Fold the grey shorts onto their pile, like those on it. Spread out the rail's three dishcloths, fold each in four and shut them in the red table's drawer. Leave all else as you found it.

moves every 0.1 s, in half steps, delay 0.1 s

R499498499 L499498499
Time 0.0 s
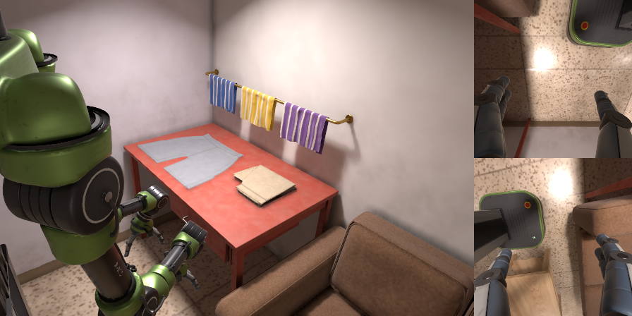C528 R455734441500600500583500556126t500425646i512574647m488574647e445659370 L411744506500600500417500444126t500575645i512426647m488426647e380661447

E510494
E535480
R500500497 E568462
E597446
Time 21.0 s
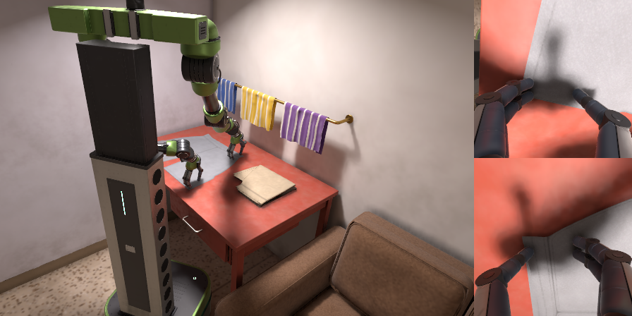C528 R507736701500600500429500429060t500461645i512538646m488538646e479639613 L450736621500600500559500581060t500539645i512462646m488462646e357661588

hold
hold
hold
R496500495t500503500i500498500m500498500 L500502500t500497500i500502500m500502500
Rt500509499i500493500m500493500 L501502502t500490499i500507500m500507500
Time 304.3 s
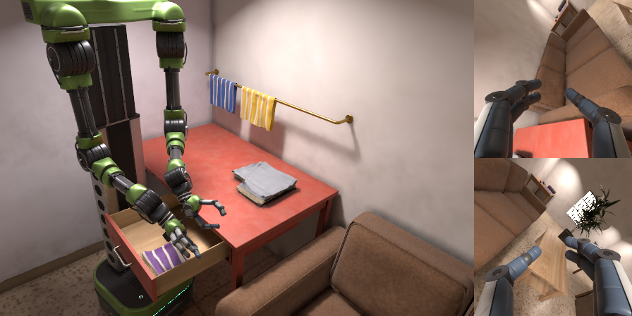C528 R471691445563515424460422452036t500473646i512526647m488526647e364654534 L490695494590519461465586462036t500527646i512474646m488474646e431653607

R513442485456488502500 L538438479507508464500
R512444489457488504500 L536438480509508462500
R512446492457490504500 L533438480509508462500
R512448495457490504500 L529440482509508462500
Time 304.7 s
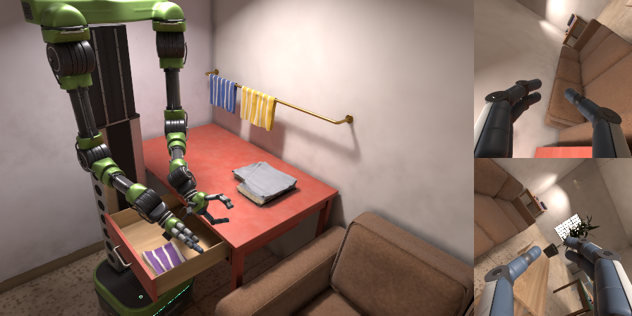C528 R474680442569496428464411471036t500473646i512526647m488526647e364654534 L497684490590500456484593467036t500527646i512474646m488474646e432652604

R510448496457490507500 L526440481510508464500
R509450498457490507500 L526440481512508462500
R508450500457492507500 L524440481512506462500
R508456500460494507500 L521444484512506465500
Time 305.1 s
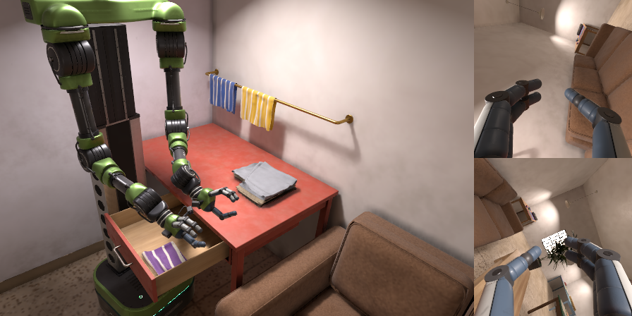C528 R476671441574480435469405493036t500473646i512526647m488526647e365654533 L502673486586483451504596474036t500527646i512474646m488474646e433652601

R507460502463494507500 L516450485511504468500
R504468502470496506500 L512460489510504475500
R503476503479496503500 L507472493506502483500
L503484497503502492500
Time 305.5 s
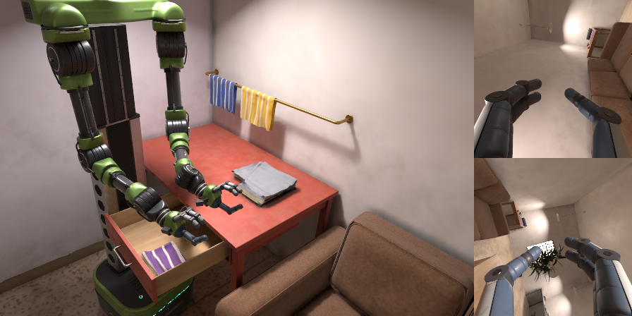C528 R477664441577470444473405514036t500473646i512526647m488526647e365654532 L505664483579470447523595481036t500527646i512474646m488474646e435651599

R500494503496500501500
hold
hold
hold
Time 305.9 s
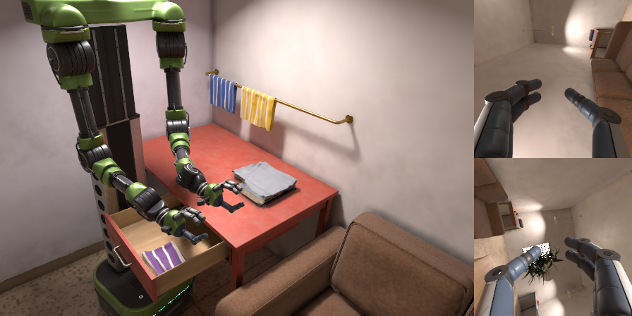C528 R477662441578468446474405519036t500473646i512526647m488526647e365654532 L506662482578468446526595482036t500527646i512474646m488474646e435651598

hold
B499501503
B498502510
B497503519
B496504528
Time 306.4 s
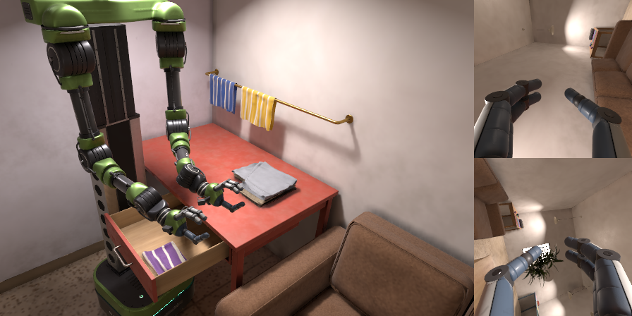C528 R480662444579468447473405518036t500473646i512526647m488526647e367654533 L508662485579468447527595482036t500527646i512474646m488474646e435651601

B495506535
B493507542
B492508549
B491508556
